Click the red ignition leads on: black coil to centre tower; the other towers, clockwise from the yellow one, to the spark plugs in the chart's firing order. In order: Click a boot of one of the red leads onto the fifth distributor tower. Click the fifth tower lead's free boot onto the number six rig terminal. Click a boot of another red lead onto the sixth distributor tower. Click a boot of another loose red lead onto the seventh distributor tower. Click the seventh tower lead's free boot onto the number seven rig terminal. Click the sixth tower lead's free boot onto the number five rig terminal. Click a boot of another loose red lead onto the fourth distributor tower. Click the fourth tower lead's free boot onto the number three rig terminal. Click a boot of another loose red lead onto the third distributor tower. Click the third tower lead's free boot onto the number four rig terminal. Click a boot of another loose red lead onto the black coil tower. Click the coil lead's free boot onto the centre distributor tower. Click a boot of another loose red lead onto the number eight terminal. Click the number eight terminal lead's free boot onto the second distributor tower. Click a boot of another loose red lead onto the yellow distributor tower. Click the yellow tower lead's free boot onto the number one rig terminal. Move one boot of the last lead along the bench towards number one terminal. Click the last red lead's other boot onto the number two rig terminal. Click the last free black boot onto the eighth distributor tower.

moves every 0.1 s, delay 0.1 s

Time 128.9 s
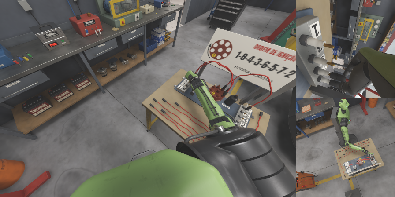C556 R596643406567544560434498575009t514530624i515565625m507544565r490542558e585610288 E482556

Ri500499500m500500503r500499504
R500500501t500503500i500496500m499500506r500500503
Ri500495500
R500500501t500503500i500495500
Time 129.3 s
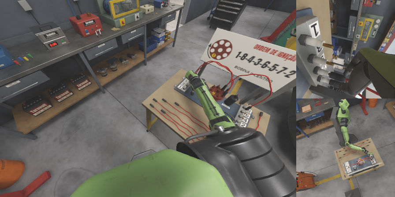C556 R596643406567544560435498576008t515530624i515564625m507543571r490540565e585610288 E482556

Rt500503500m500501501
Ri501495500
Rt500503501i500498500
Rt501505499i501493498
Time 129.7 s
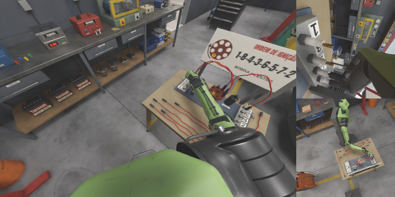C556 R596643406567544560435498576003t515534624i516560626m506543574r490540566e585610288 E482556

Rt502517494i503482493m500500497r500501498
Rt503526488i505473487r500500497
Rt503526488m500500497r500500497
R500502500t504529487i506470485m500500497r500500497
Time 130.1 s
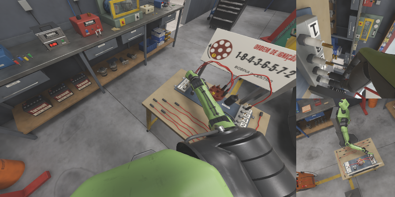C556 R596643406567544560435498576000t515536624i516557625m506544572r490541564e585610288 E482556

R501505499t505532484i507466481m500500497r500500497
R502507499t505536480i508462477m500500497r500500497
R504511498t506540476i509459473m500500497r500501497
R506514496499499500500t507542474i510457470m500500497r500501497
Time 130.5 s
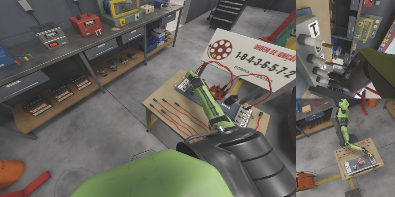C555 R596643407567544560434497575000t515537623i516557625m506544569r490541561e585610288 E482556

R508517495m500500497
R510519494t508540476m500500497r500501498
R510520493
R510522492497500500500t508534478m500501498r500501499
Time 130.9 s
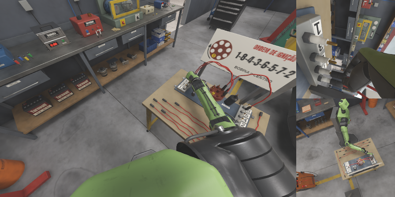C555 R598644407566542562433496574000t513544621i515564626m506544565r490542557e587610288 E482556

R510523492
R510524493t508530480i512446468m500501499
hold
Rt508526483
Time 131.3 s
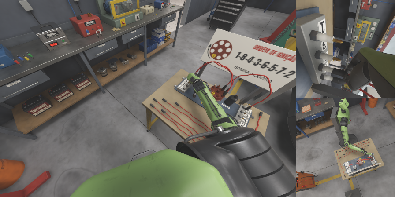C555 R600645405565542564432494573000t512551618i514570627m506545563r490543556e588610287 E482556

hold
hold
R503515497t507521486i511446472m500500501
R500510499t505504497i507463487m500500503r500499504
R498507501496502499500t503482505i502488497m500497507r500497507
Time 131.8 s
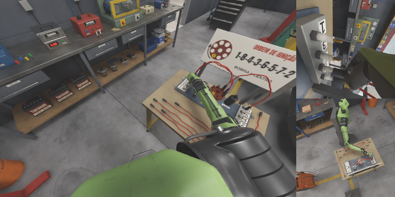C555 R599645405565542563432495573000t513552618i514570627m506545563r490543556e588610287 E482556

R497504501t502476506i501498499m500499510r500499506
R498503499497502499500t502476505r500499506
R497500498498501500500t501486502i501501499m500501504
R491494493500498501500t500496500m500500502
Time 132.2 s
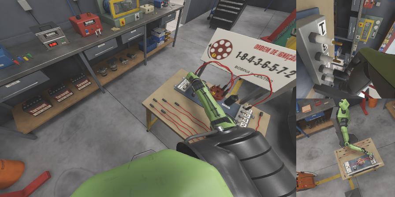C556 R597645405566544561434498575015t515526625i515569626m507544573r490540565e586610286 E482556

R484491487501496502500t499501500i500498499
R478491485502497507500
R474492488503498513500t500501500
R473495490503499517500
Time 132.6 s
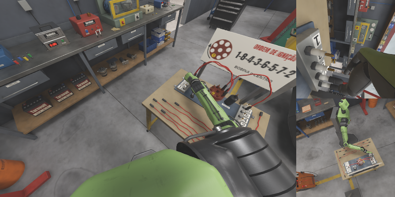C556 R590642400561547564431491572015t515525625i515568625m507543574r490540566e589610282 E482556

R473496491502501519500
R471497488500502521500
R469497483499503521500
R467498476497504522500
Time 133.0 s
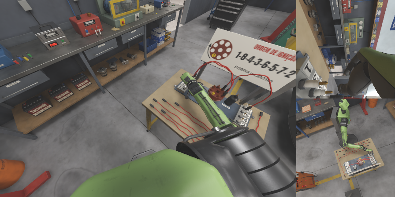C556 R578641396547561564438471573015t515526624i515568625m507543574r490540566e590611278 E482556

R466498471495506523500t500501500i500499501
R465497466493507523500t501511497i501492498m500500499r500500499
R465496461493508523500t500503500i500498500m499500500r500500501
R466494457492508522500t500507498i501493498m500500499r500500499
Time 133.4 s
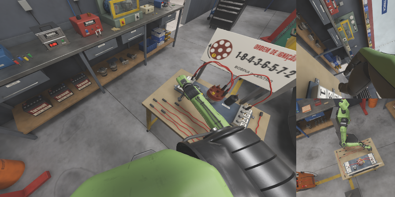C556 R563640383529578555456459580007t516531623i516564624m507543574r490540565e591613272 E482556

R468493454491509522500t501515495i502484495m500500497r500500497
R469491451491510522500t500503500i500497500m500501500r500501500
R472490449491511522500t501514495i502487495m500500499r500500499
R476489451491511520500t499489503i498510503m500500502r500500502
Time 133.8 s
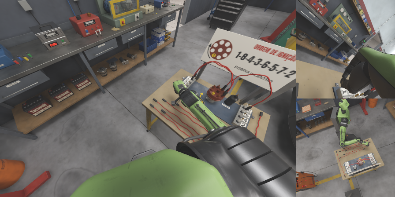C556 R549637364509590543481459589000t516539622i517555623m506544573r490541565e593613263 E482556

R479488453492511518500
R483489459493510516500t499489503
R488491466494508513500
R493495480496505507500
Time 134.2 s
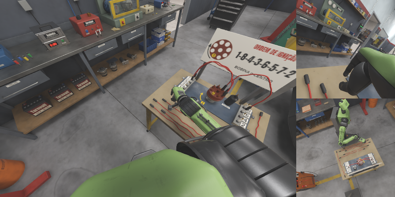C556 R540632345491594533505467594008t515530624i515563625m506544574r490540566e595613255 E482556

R497499492
hold
hold
hold
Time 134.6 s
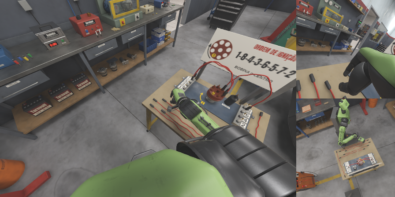C556 R539631342488594531509470595009t515529624i515563625m506544574r490540566e594613253 E482556

hold
B502500495
B508500482
B516500464
R501501501 B522499447
